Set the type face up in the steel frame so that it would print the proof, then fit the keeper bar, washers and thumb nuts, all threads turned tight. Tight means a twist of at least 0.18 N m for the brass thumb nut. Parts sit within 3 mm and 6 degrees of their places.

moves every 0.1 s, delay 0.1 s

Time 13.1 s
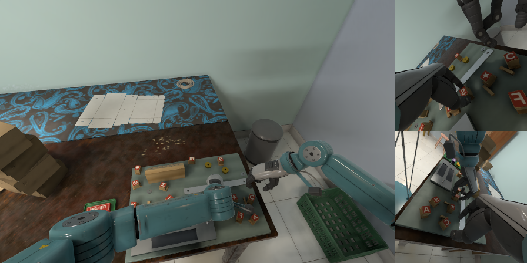C547 R549646324500600500402500519020t515522624i515572626m506543575e608591262 L513658322500600500504500400010t515472624i515436625m506456574e447594270

L499494499500502499500t501489497i501506497m500500497
L499488499499505499500i501507497m500500497
L497483496497514500500t501490497i502509497m500500497
L495482492496525501500i501510498m500500497e470488514
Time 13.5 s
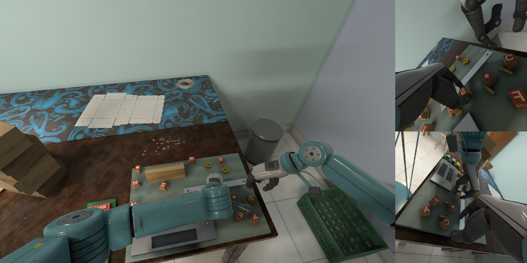C547 R549646324500600500402500519020t515522624i515572626m506543575e608591262 L512654321500600498494498400007t515469624i516436624m506456571e442593271

L492485490495533501500t500491498m500500497e464483515
L491490488494537502500m500500497e467481514
R499498500 L491493487495539502500e472479513
R497497499500498500500 L492495487496540502500m500500497
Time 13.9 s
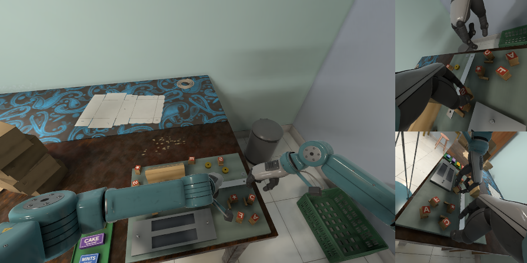C547 R549646324500600500402500519020t515522624i515572626m506543575e608591262 L509649316495600493446491416008t515469624i515437625m506456567e429585277

R489498499498492500500 L492496487497540502500
R479501497496486500500 L492497486498540502500m500500497
R469507496494480500500 L491498486498540501500
R463514495492476500500 L491498486499540500500
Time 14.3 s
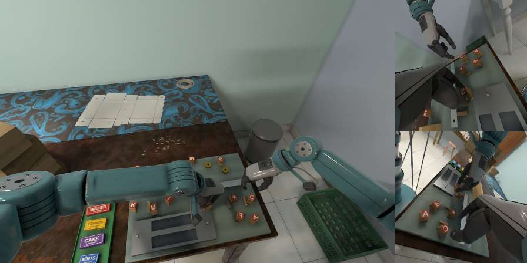C547 R541646323501600494400501500020t515522624i515572626m506543575e602594269 L505648310488599495409487460008t515469624i515437625m507456564e423577282

R466517496493478500500 L490498487500540499500m500499498
R474516497495483499500 L490498487500540498500
R485511497497490499500 L491498486499540497500
R494506498499496500500 L491499486499540496500
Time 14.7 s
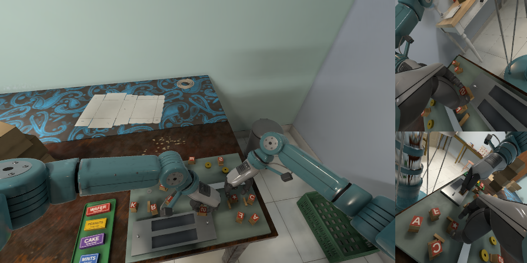C547 R530653321504599487403500475020t515522624i515572626m506543575e589597278 L501647304490599502402490516008t515469624i515437625m507455562e421573283

R499502500500499500500 L491499486498540495500
L490500486497540494500
R500500500 L490501487495540494500
L490502488494539494500
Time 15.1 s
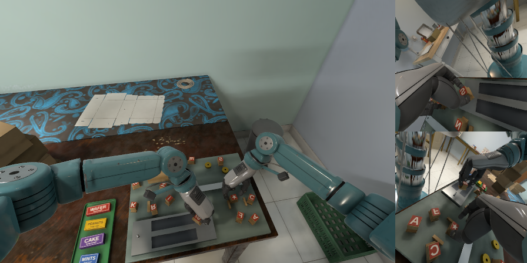C547 R529653321504599487404500474020t515522624i515572626m506543575e588597279 L497647298499600501426499568008t515469624i515437625m507455562e425576283

L491504488493538495500
L492506489493537496500
L494510491494531497500e534509497
L495512494495523499500e530513493
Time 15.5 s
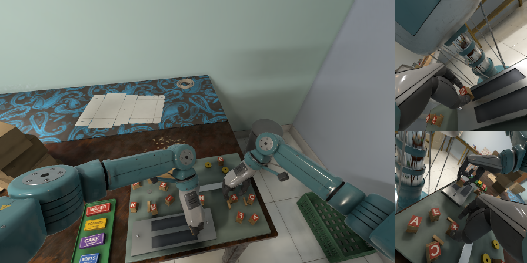C547 R529653321504599487404500474020t515522624i515572626m506543575e588597279 L494649293504599490470511595008t515469624i515437625m507455562e437579282

L497511496497513500500
L499509498499506500500
L499505499
hold
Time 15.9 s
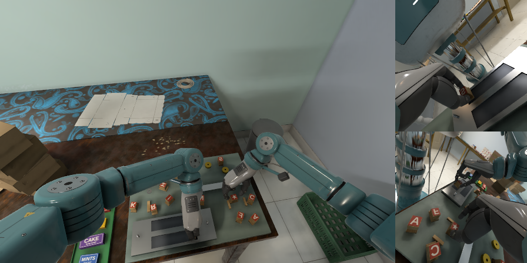C547 R529653321504599487404500474020t515522624i515572626m506543575e588597278 L493653292503599486482514597008t515469624i515437625m507455562e443581281

hold
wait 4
L502503500
L504506500
L504506500
